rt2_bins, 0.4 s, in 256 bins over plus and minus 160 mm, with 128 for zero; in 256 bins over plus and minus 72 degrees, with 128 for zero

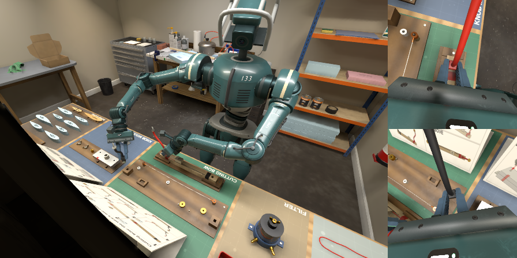R 531 -339 116, 45 40 -80, 67 -74 1, 17. L 354 -236 50, 0 -62 -79, -100 0 1, 17. Base. Camera 857 238 740, -68 -40 -62, -52 86 1

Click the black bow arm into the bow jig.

0 128 128 128 128 128 128 255 128 128 128 127 128 128 176 128 128 128
